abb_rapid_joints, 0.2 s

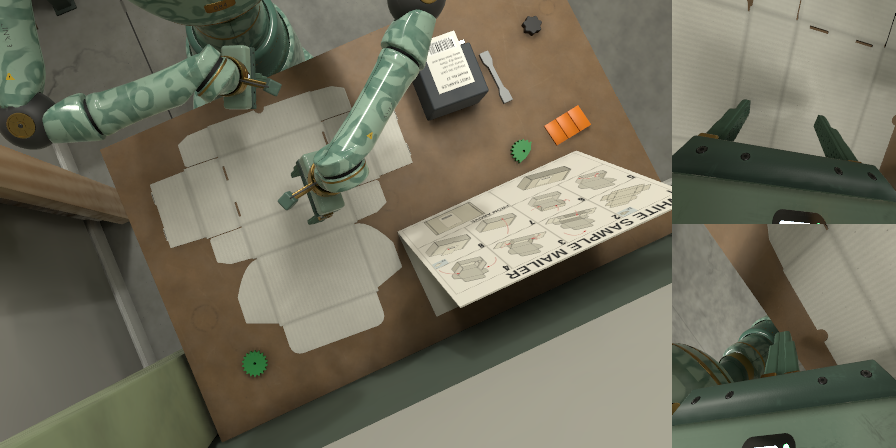R joints 66 24 -93 115 93 -79 45, 283 24 54, -18 36 -91, 90 -32 -30, 0. L joints 72 16 -81 66 106 -81 -21, 538 31 54, -1 -35 -94, -100 0 1, 90. Torso joints 392. Base. Camera 695 33 1051, -8 4 -100, 34 94 1
T_ROB_R: MoveAbsJ [65.7,23.6,-92.9,115.2,92.5,-79.0,45.0], vmax, fine, tool0;
T_ROB_R: g_MoveTo 0.0;
T_ROB_L: MoveAbsJ [71.7,16.4,-81.3,66.2,106.4,-80.6,-20.8], vmax, fine, tool0;
T_ROB_L: g_MoveTo 90.0;
Set_torso [391.8];
Set_base [0.0,0.0,0.0];

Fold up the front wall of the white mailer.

T_ROB_R: MoveAbsJ [68.4,21.6,-92.4,115.0,98.9,-89.6,44.0], vmax, fine, tool0;
T_ROB_R: g_MoveTo 0.2;
T_ROB_L: MoveAbsJ [71.7,16.4,-81.3,66.3,106.4,-80.7,-20.7], vmax, fine, tool0;
Set_base [0.0,0.1,0.0];
